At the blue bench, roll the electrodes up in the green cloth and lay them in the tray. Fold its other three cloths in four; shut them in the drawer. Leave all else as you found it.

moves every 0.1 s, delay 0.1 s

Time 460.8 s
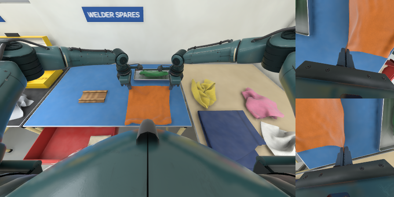C551 R536615361499600510500490600002e585527309 L471613360506599510501510400002e414535308 E500552

R498495476513500500500e522496489 L499496476514500500500
R498498476513500500500e520502490 L499499475513500500500
R498501476513500500500e515502492 L499502474512500500500
R498503476512500500500 L499503474512500500500
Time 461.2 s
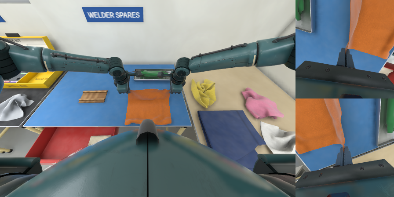C551 R535613352499596529500471596002e594525304 L470612351506596529501529404002e405531304 E500552

R498505475512500500500 L499504474512500500500
R498506475512500500500 L498506475512500500500e493505496
R498507475511500500500 L499507475510500500500
R499507477509500500500e504518499 L500507475508500500500
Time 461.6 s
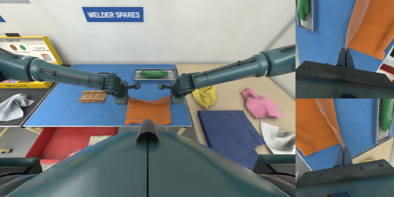C551 R534615340499588547500453588002e598528302 L470614338506588547500547412002e400533301 E500552

R500510477508500499500e507527498 L499509475507500500500
R500512477507500499500 L499511476508500500500
R499513477507500500500 L499513476507500500500
R499513477507500500500e500527499 L499514476507500500500
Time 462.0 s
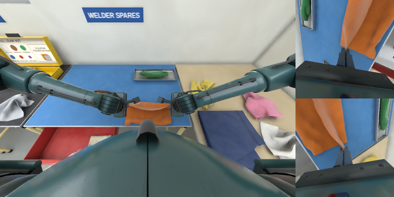C551 R534619331499583556500444583002e600536302 L470617329506583556500556417002e399538301 E500552

R499514477506500500500e501531497 L499514476506500500500
R499515478504500500500e499529497 L500515476504500500500
R500514480503500500500 L500514479502500500500e502524497
R500513483502500500500e499521496 L500513483502500500500e498526493
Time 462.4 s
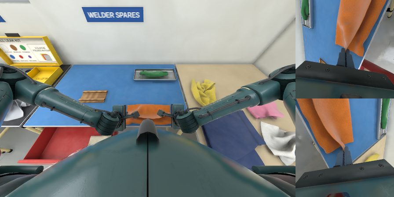C551 R534625320499578563500437578002e600550301 L469624317506578563501563422002e401550300 E500552

R499510487e501520494 L499510487e498520494
R500507491501500500500e502516494 L500507491501500500500
R500504496 L500504496
hold
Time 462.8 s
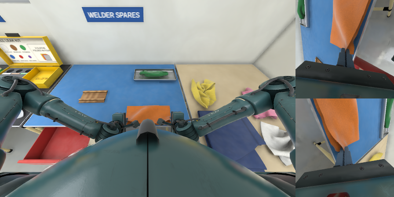C551 R534629315499576565500435576002e600556299 L469628312506577564501564423002e400556299 E500552

L500500500
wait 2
L500500500
R500500500500500500511 L500500500501500500511
R500499501 L500499501
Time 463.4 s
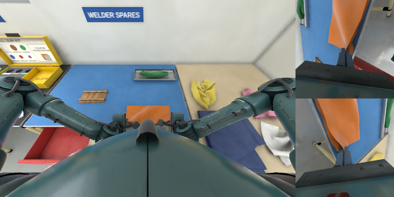C551 R534629315499576564500435576002e600556299 L469628312506577564501564423002e400556299 E500552

R500498503500500500520 L500498503500500500518
R500497504 L500497504
R501496504 L500497504
R501497498 L500497498
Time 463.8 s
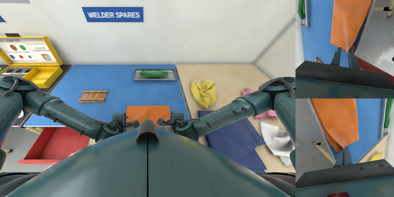C551 R533628316499576564500436577002e600555299 L469627313506576564501564423022e400555299 E500552

R501499491 L499499490499500501500
R501500485 L497500484497499501500
R502500482 L496500482496499501500
R506499484497500500500 L492498486493499501500
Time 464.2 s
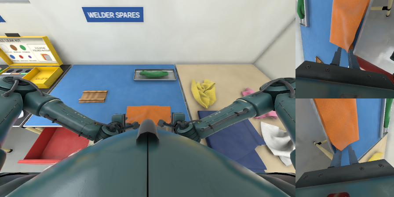C551 R534628313499576564500436577022e601556298 L469626310505578563500563422022e400556299 E500552

R510497489494500500500 L487495491489499501500
R512493492491501500500 L483492495487499501500
R513489494489501500500 L481491497487500501500
R511488497489502501500 L482490500488500501500e480472487
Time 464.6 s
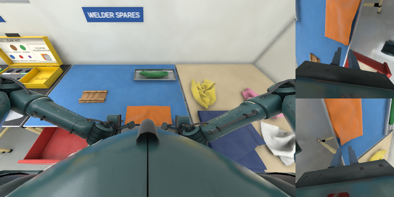C551 R538626307499581558500442581022e605554296 L464624305503586551501551414022e394551295 E500552

R507488499490504502500 L483489503488500501500
R504488502491506503500 L483488506489500500500
R504488504491506503500e508482495 L483488508489500500500
R503488506491506502500 L483488509489500500500
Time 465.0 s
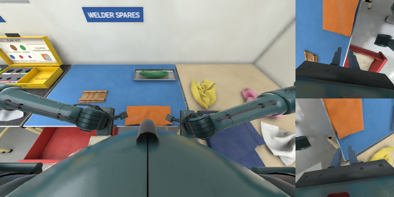C551 R541621307500589545506455589022e611546292 L456620306503593535500535406022e385539289 E500552

R503487508490506502500 L483488509489500500500
R502488509491506503500 L482488508490500500500
R501489510493505503500 L482489506492500499500
R500491509494504502500 L482490505493500498500
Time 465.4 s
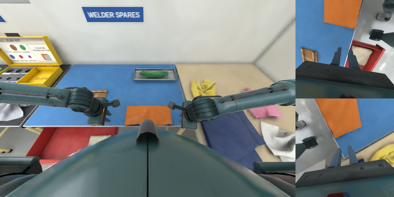C551 R543616310500595533516468593022e614539290 L449614310504598520500520402022e380532281 E500552

R500493507496503501500 L481491505494500498500
R499497503 L482492504496500498500
R500499501499500500500 L484493504497500498500
L487495502497500499500
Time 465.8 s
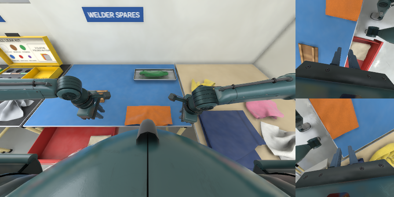C551 R542613313499596527521474594022e614537290 L441610312507599512501512401022e374531273 E500552

L490497502498500499500
L494498501
hold
L500500500
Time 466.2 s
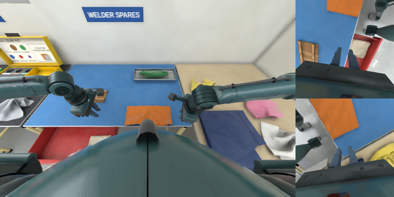C551 R543613313499597526520475595022e614536290 L437609312509599509501509400022e372531268 E500552

hold
hold
hold
R499501502499504501500
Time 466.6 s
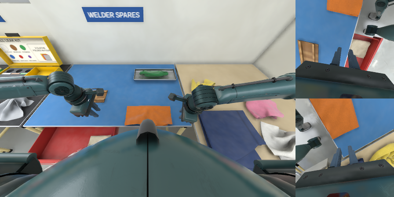C551 R543613313499597526520474595022e614536290 L437609312509599509501509400022e372531268 E500552

R498502503498507501504
R497503505498511502500
R496503506497514503503
R495504506497516503500
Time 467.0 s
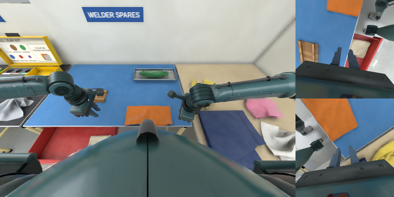C551 R542614314500597524533477592028e613537291 L437609312509599509501509400022e372531268 E500552

R495504506497516503503
R496505506496516503500
R496505506496516504500e494501505
R496505505497515503500e494502505
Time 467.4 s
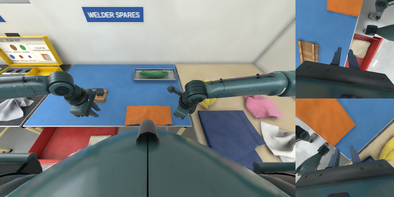C551 R540615317501598518555484582031e610539294 L437609312509599509501509400022e372531269 E500552

R496505505497515503505e495504504
R495506505496516504500
R495506505497516504500
R496506505497515503500
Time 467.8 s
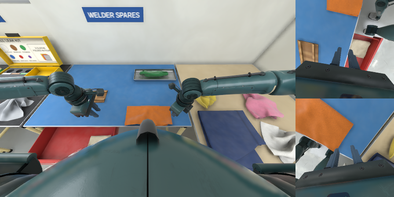C551 R538618319499599513573491568036e608541295 L437609312509599509501509400022e372531269 E500552

R496506504497515503505
R496506504497516503500
R496507504497516502500
R496508504497516502500
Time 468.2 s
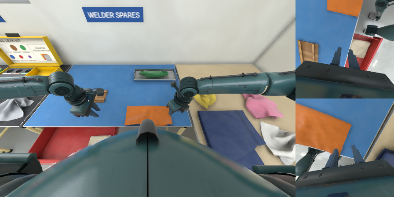C551 R536621321498600509587497549041e607544296 L437609312509599509501509400022e372531269 E500552

R496507504497516502500
R497508503497516502500
R497508503497516501503
R497509503497516501500
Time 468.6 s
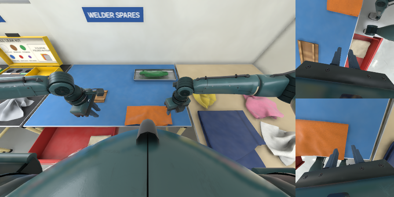C551 R534624322497600505596501527041e605547298 L437609312509599509501509400022e372531269 E500552

R497509503497515501500e495504503
R497509503497514502500e496504502
R497508502498513501500e497503502
R498506501499509501500e498503501
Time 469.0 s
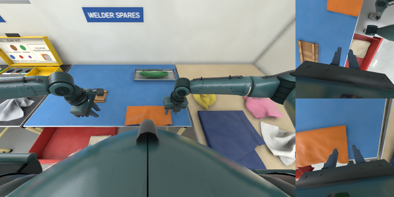C551 R533628324496600501600504503044e602550299 L437609312509599509501509400022e372531269 E500552

R499504501499506501500e499503500
Re500503499
R500500500500501500500
hold
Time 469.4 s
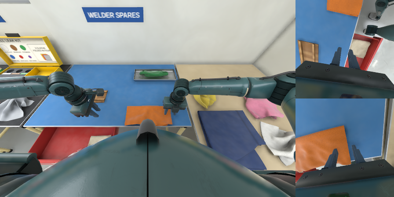C551 R532630324495600500600505497044e602551299 L437609312509599509501509400022e372531269 E500552

hold
R499504500
R499507500
R499509500
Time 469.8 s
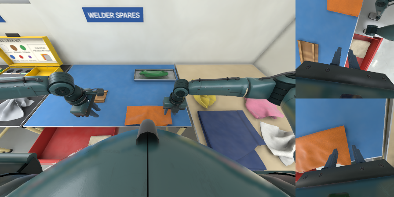C551 R532630324495600501600505497044e602551299 L437609312509599509501509400022e372531269 E500552

R499508500
R499509499
R499508499
R499505500
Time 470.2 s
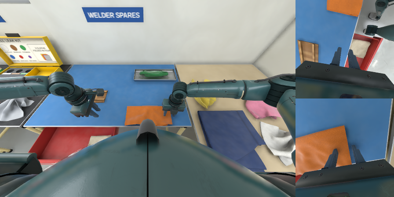C551 R532634324496600501600504497044e601554299 L437609312509599509501509400022e372531269 E500552

hold
hold
hold
R499503500500500501494
R498503500
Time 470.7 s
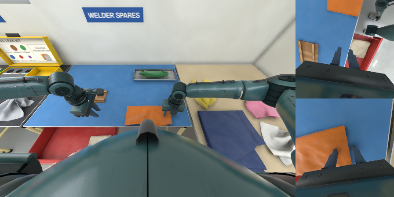C551 R532634324496600501600504497044e601554299 L437609312509599509501509400022e372531269 E500552

R495502500500500501491
R494502500
R495502500500500501490
R495502500500500501490
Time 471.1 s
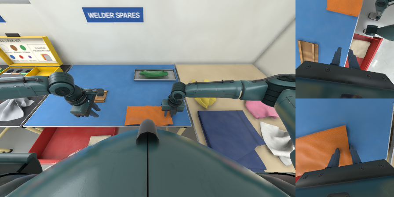C551 R531634324496600500600504497032e600554300 L437609312509599509501509400022e372531269 E500552

R497502500500500500494
R496503500
R497503499
hold
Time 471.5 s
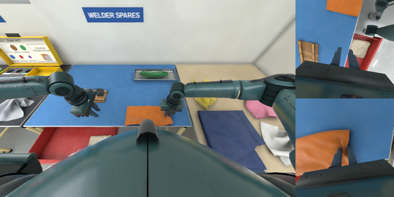C551 R529634324496600501600504497018e599554300 L437609312509599509501509400022e372531269 E500552

R498503499
hold
R498503499500500500503
hold
hold
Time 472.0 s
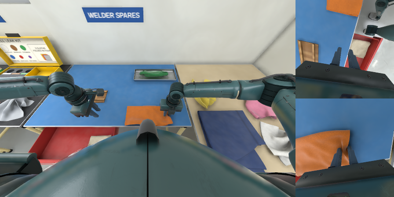C551 R529634324496600501600504497020e599554301 L437609312509599509501509400022e372531269 E500552

R498503499499500500490
R496503499
R495503499
R497503500500500500494
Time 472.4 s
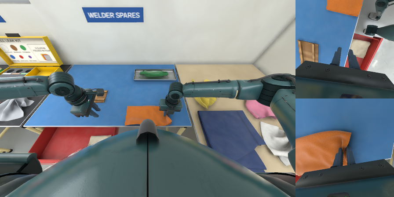C551 R528634324496600501600504497011e598555301 L437609312509599509501509400022e372531269 E500552

R497503500500500500494
R498503500
hold
R498503500
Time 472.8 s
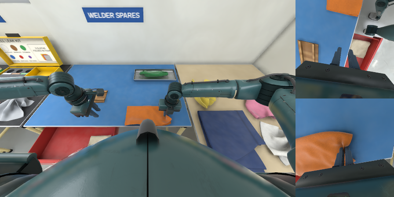C551 R527634324496600501600504497005e597555302 L437609312509599509501509400022e372531269 E500552

R498503500500500501490
hold
hold
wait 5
R498497500499499501500
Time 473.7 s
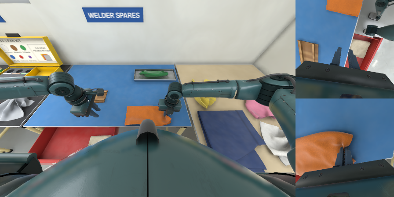C551 R527634324496600501600505496003e597555301 L437609312509599509501509400022e372531269 E500552

R495490500499499502500
R492483501500500503500
R490478501500500503500
R487475500500500501500e494486507
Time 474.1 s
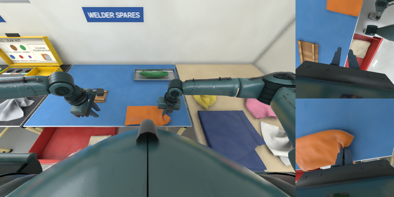C551 R524629324492600501600508497003e598554301 L437609312509599509501509400022e372531269 E500552

R484476500500499498500
R481480500500499497500
R479482500500499497500
R478485500500499495500
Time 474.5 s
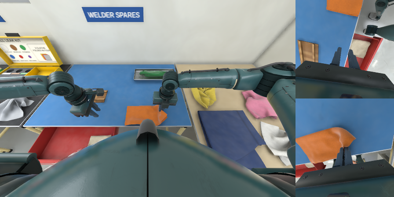C551 R517619324494600501600506498003e593548305 L437609312509599509501509400022e372531268 E500552

R477488500500499493500
R478491500500499493500
R480494500500499494500
R485496500500499495500
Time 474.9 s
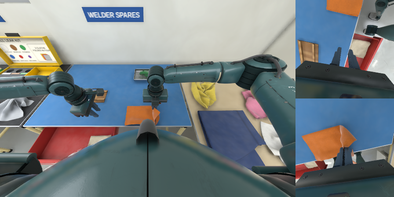C551 R508614324504600501600496500003e580546311 L437609312509599509501509400022e372531269 E500552

R489498500500499496500
hold
R499500500
hold
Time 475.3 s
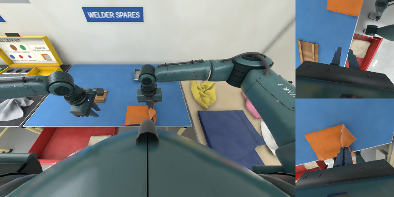C551 R504614324508600501600492500003e573545313 L437609312509599509501509400022e372531269 E500552

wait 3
R500500500
hold
R498500500
R494500500500500498500
R488501500500500496500
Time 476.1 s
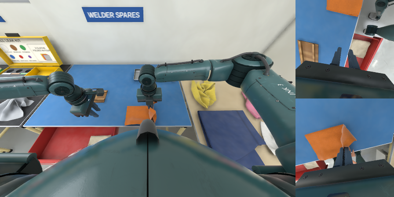C551 R503613324508600501600492500003e573545313 L437609312509599509501509400022e372531268 E500552

R482502500500500494500
R478503499500500493500
R477505499500500493500
R478506500500500492500e461499500
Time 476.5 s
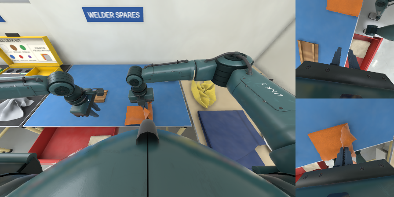C551 R496614324517599501599483501003e562546314 L437609312509599509501509400022e372531269 E500552

R479507500500500493500 Le502497502
R479508501500500494500
R480512500500500494500
R481514500501500494500
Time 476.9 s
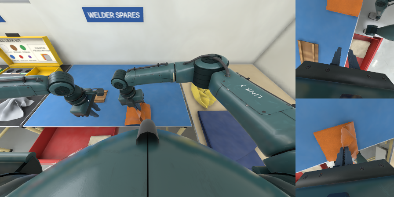C551 R486618324527596500596473500003e546546313 L437609312509599509501509400022e372530269 E500552

R482516500501500494500
R483516500500500495500
R485515500500500497500
R487513500500500498500
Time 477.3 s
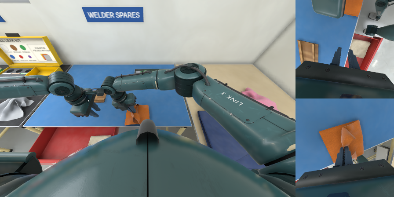C551 R478625324535594500594465500003e529552308 L437609312509599509501509400022e372530269 E500552

R491510500500499498500
R495507500
R498503500
hold
